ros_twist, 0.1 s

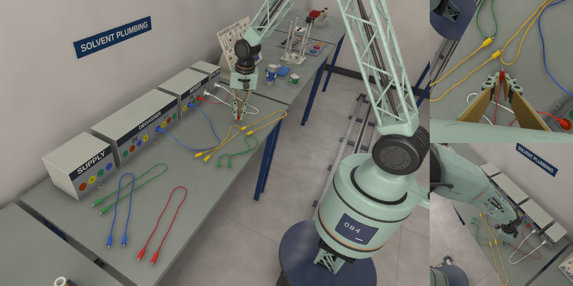R -104 -653 862, 0 0 -100, 46 -89 0, 12. Camera 959 -192 1651, -67 -37 -65, -52 85 5

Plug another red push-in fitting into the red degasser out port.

twist: {linear: {x: 0.042, y: -0.030, z: 0.149}, angular: {x: -0.02, y: 0.00, z: -0.35}}
gripper: {position: 0.000}
